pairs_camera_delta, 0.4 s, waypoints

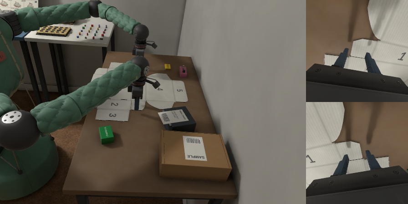R -77 6 1090, -9 75 66, 1 66 -75, 50. L -83 -213 1372, -8 83 55, 2 55 -83, 50. Base. Camera 704, 9 -79 -60

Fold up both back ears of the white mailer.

R: position x=-1 y=+14 z=+12 | L: position x=-1 y=+14 z=+11 | base forward=+0 left=+0 turn_left=+0.0
